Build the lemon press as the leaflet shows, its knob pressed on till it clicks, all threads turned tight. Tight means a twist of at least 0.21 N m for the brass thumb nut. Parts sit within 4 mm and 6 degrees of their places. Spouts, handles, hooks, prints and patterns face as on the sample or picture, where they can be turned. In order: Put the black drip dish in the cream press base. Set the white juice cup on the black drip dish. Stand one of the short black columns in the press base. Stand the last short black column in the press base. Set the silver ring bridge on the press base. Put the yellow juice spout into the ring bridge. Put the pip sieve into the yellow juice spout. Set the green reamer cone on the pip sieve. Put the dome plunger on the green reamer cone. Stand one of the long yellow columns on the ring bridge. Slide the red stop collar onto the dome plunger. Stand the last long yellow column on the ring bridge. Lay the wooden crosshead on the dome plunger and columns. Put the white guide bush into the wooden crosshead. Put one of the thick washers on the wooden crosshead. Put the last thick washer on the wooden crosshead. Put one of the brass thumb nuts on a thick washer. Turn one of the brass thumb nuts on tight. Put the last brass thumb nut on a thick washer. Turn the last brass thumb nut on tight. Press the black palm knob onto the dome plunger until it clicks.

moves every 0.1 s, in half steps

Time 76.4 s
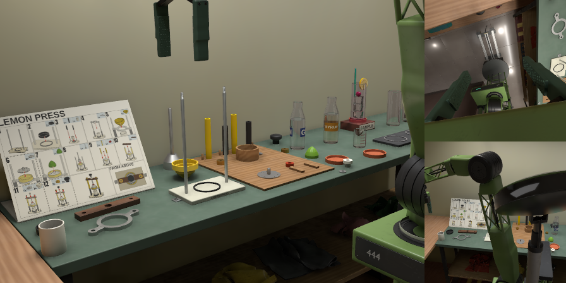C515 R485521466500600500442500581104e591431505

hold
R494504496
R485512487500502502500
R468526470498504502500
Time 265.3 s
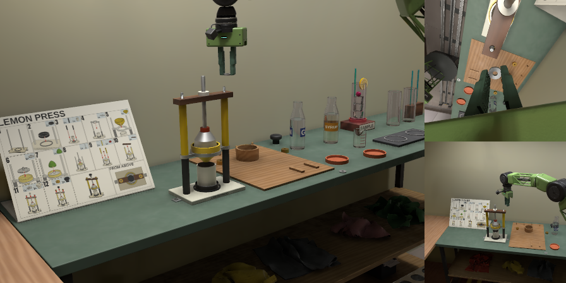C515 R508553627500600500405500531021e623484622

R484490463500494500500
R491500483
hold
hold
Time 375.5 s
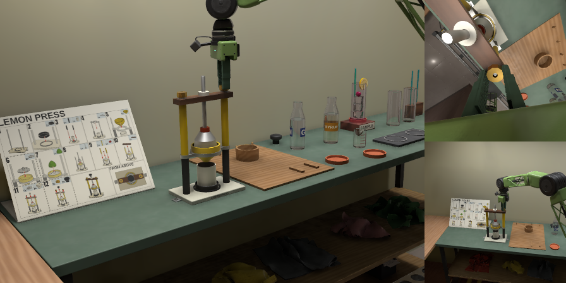C515 R506562622500600500480500598026e618472611

R500500500500584500500
R500500500500584500500
R500498500500584500500
R500498500500584500500
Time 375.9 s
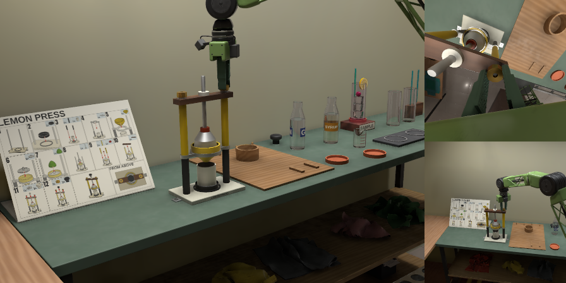C515 R506562622500600500533500594026e618472611

R500498500500584500500
R500498500500584500500
R500498500500582500500
R500498500500582500500
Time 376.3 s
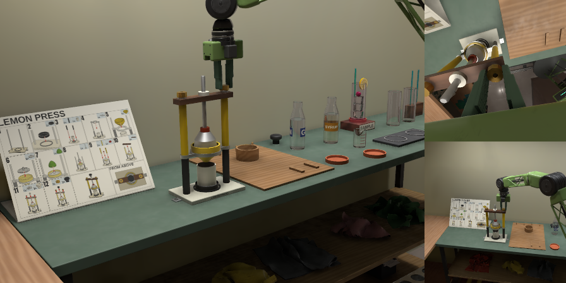C515 R506562622500600500586500552026e618472611

R500498500500584500500
R500498500500584500500
R500498500500584500500
R500498500500584500500
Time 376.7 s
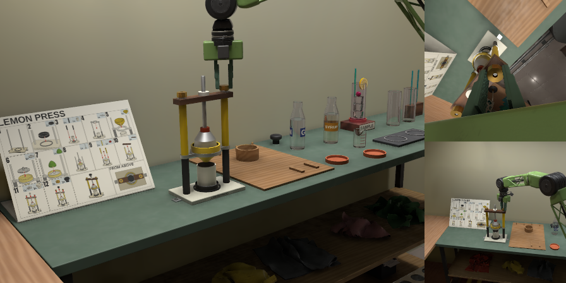C515 R506562622500600500600500492026e618472611

R500498500500584500500
R500498500500584500500
R500498500500584500500
R500498500500582500500
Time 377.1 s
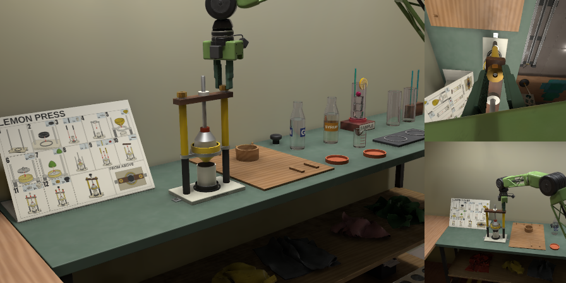C515 R506562622500600500577500436026e618472611

R500498500500582500500
R500498500500584500500
R500498500500584500500
R500498500500570500500
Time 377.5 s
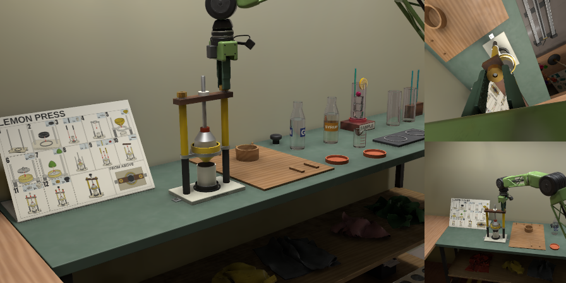C515 R506562622500600500527500404026e618472611

R500498500500540500500
hold
hold
R500498500500500500510
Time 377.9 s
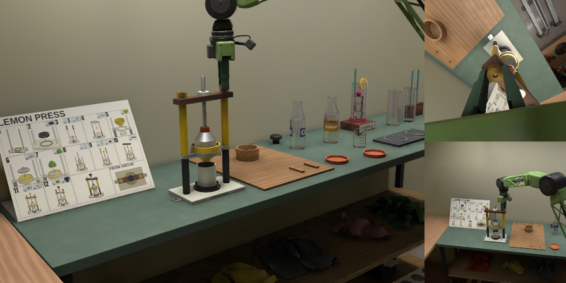C515 R506562622500600500516500401027e618472611

R500498500500500500509
hold
hold
R500500500500496500500
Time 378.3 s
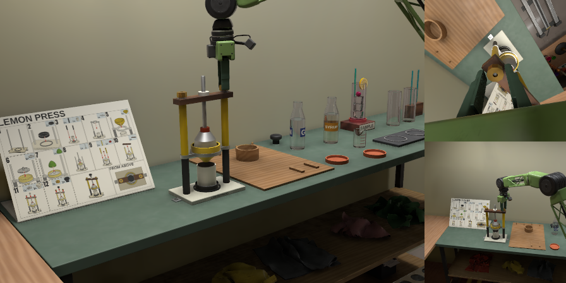C515 R506562622500600500516500401036e618472611

R500500500500472500500
R500500500500440500500
R500500500500422500500
R500500500500418500500
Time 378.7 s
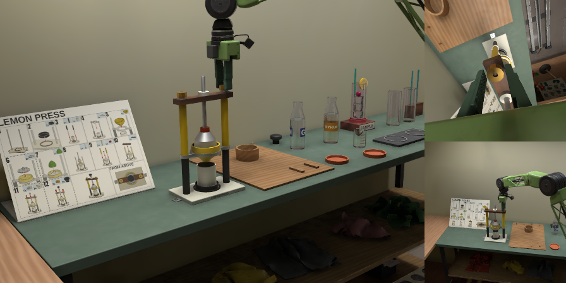C515 R506562622500600500557500418036e618472611

R500500500500418500500
R500500500500418500500
R500500500500418500500
R500500500500418500500
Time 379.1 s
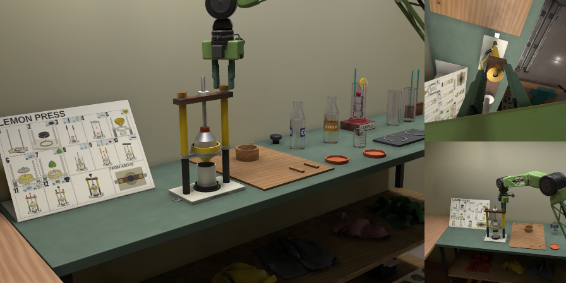C515 R506562622500600500594500465036e618472611

R500500500500418500500
R500500500500418500500
R500500500500418500500
R500500500500418500500
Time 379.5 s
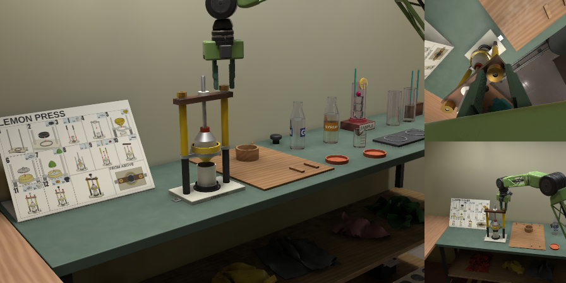C515 R506562622500600500597500524036e618472611

R500500500500418500500
R500500500500418500500
R500500500500418500500
R500500500500418500500
